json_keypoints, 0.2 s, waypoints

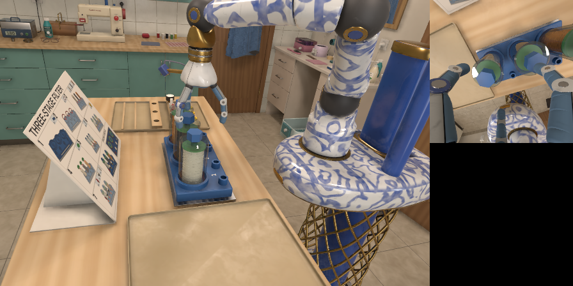R 472 -36 231, 0 0 -100, -78 -63 0, 123, tips 0 -68 147, 61 35 147, -61 35 147. Base. Camera 648 661 552, -28 -83 -49, -96 27 9
{"arm": {"points": [472.7, -36.8, 351.3, 527.9, 9.0, 231.4, 416.9, -81.5, 231.3], "thumb": [0.0, -68.5, 146.6], "index": [60.8, 35.2, 146.9], "middle": [-60.8, 34.9, 147.1]}, "base": [0.0, 0.0, 0.000]}

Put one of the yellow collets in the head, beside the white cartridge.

{"arm": {"points": [465.5, -61.4, 351.1, 494.3, -4.2, 231.1, 435.6, -117.8, 231.1], "thumb": [0.0, -63.5, 146.7], "index": [50.8, 29.2, 147.0], "middle": [-51.8, 29.9, 147.1]}}
